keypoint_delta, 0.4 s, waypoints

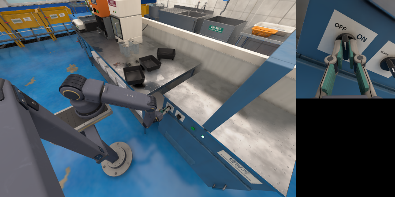R 166 706 474, 78 0 62, 53 -52 -67, 10. Camera 1402, 0 77 64, 100 0 0

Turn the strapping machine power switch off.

R500500499495520507505480493
